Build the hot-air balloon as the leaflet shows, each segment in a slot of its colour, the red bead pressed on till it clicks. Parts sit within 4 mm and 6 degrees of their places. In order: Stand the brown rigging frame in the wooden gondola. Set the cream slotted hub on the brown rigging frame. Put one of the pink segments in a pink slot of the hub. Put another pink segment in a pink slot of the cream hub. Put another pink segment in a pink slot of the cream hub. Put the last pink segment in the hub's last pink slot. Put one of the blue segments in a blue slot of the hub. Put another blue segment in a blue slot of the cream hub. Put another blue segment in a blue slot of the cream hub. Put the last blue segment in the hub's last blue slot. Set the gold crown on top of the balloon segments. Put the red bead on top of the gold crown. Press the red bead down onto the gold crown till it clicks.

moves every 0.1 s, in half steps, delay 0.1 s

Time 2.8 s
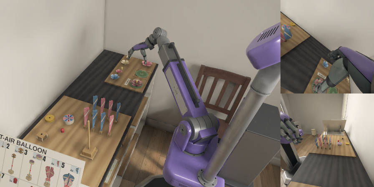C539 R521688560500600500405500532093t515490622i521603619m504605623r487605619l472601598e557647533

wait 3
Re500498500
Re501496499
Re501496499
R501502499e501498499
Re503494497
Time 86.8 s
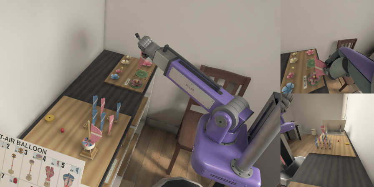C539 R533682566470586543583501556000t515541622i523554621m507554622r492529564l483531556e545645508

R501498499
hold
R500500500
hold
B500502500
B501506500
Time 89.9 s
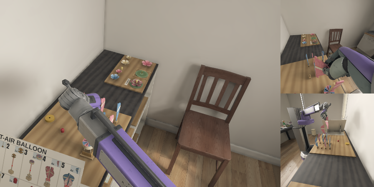C539 R464682436471586543583501555000t515541622i523554621m507554622r492529564l483531556e477645383

B509555500
B508551501
B507547501
B507541500
B506535500
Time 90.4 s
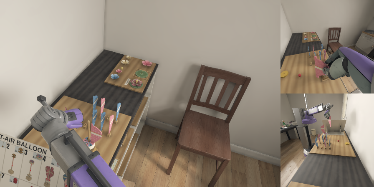C539 R451682411471585543583501555000t515541622i523554621m507554622r492529564l483531556e463645357

B505530500
B504525500
B503518500
B502511500
B501505500
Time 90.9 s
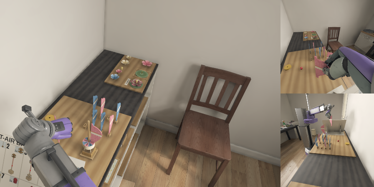C539 R445682399471585543583501555000t515541622i523554621m507554622r492529564l483531556e456645343

hold
hold
hold
Rt502509496m499494497
hold
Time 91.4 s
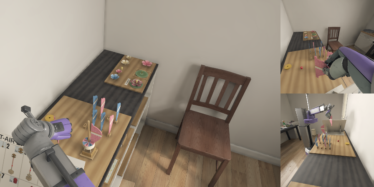C539 R444682399471586543583501555000t515541622i523554621m507554622r492529564l483531556e455645342

hold
R504502501500510500500
R506506503500522500500
R510512507499536499500
R516516510499544499500
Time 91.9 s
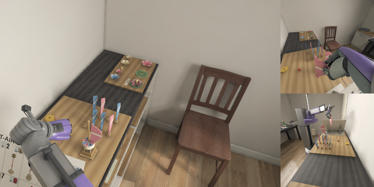C539 R445684399475586545588501547000t515540622i523554621m506554622r492529564l483531556e453645343

R520522514499548499500
R524526518499548499500
R534536525499548499500
R543544531499548499500
R550552535499548499500
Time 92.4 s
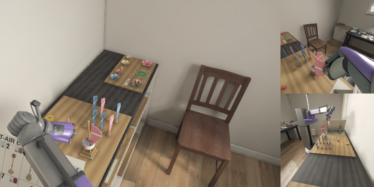C539 R453691405497586551600501505000t515540622i523554621m506554622r492529564l483531556e445650355

R550552538499546499500
R541542532499538499500
R527528527500528500500
R514518523500516500500
R510512521
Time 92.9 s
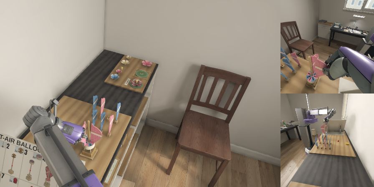C539 R463702413514586548596500472000t515540622i523554621m506554622r492529564l483531556e444660373

R506506514
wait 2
R501498499
hold
R503500503t500510497i499496499m499495498
R503504503
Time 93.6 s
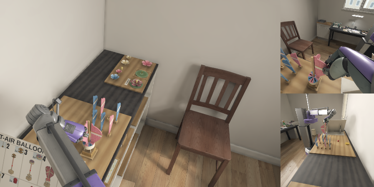C539 R464704416515587548596500471000t515540622i523554621m506554622r492529564l483531556e445662377

R503506503
R503506500
R501506499
R501508499
hold
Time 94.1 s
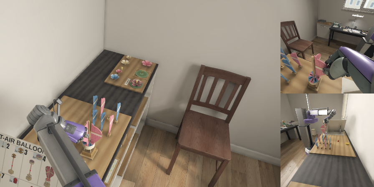C539 R464705416515587548596500471000t515540622i523554621m505554622r492529564l483531556e445663377

hold
hold
hold
R500492500
R500486500
R501488499
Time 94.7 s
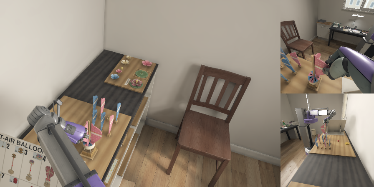C539 R464705416515587548596500471000t514540622i523554621m505554622r492528564l483531556e445664377

R501494499
hold
hold
R504500499500496503500
R508504497501492507500
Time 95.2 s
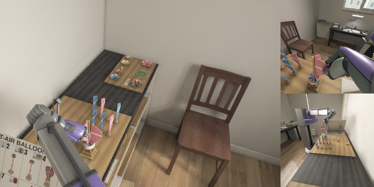C539 R464704416515587548596500471000t514540622i523554621m505554622r492528564l483531556e445662377

hold
hold
R500498500500498500500
hold
hold
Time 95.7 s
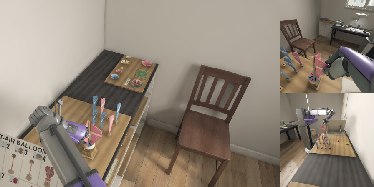C539 R465705416510587549597503475000t514540622i523554621m505554622r492528564l483531556e448662376

R501500499
R501502499
R501506499
R501506499
R501506499
R501506499t501510496m500496499
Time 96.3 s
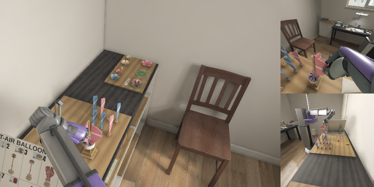C539 R465706416510587549597503475000t514540622i523554621m505554622r492528564l483531556e448663375

hold
hold
hold
R501508499
R500518500
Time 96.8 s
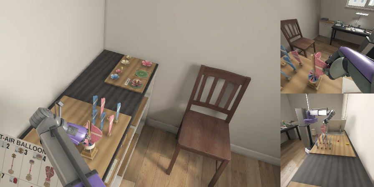C539 R465707416510587549597503475000t515540622i523554621m506554623r492528564l483531556e448664375

R500522500
R501518499t500508497i500497499m500497498r500500499
R501510499t500503499i500499499m500499499
Rt500499500i500501500m500501500r499500500
Rr499500500
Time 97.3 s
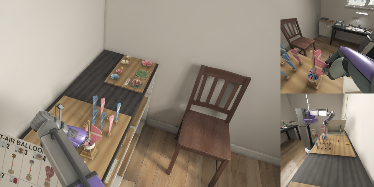C539 R465711416510587549597503475000t514539622i524554621m506554622r492529564l483531556e448668375

Rt500499500i500501500m500501500r500500499
Rt500499500i500501500m500501500r500500499
R501500499t500497500i500503501m500503500
Rt500495499i500506501m500506500r500500503l500500502
Rl500500507
Rr499501509l500500510
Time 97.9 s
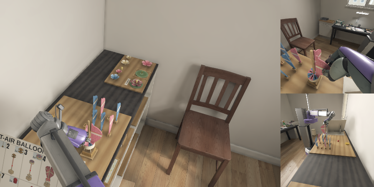C539 R465712416510587549597503475009t514535622i523559622m506559623r492528566l483531557e448668375

Rr499501506l500501510
Rt501500500
Rm501500500r500501503
Rr500501503
Rr500501503l500501502
R501496499r500501502l500501502
R499480490
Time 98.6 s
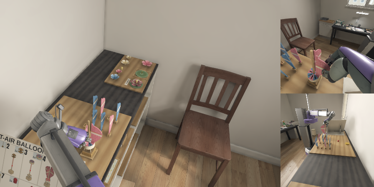C539 R465712416510587549597503475013t515533622i523561623m507561623r491531577l482532568e448668375

R497464480l500500502
R496456473499492499500
R494460475500480497500t500498500i500502500m500502500
R491468480499464496500i500503500m500503500
R493476484500454494500
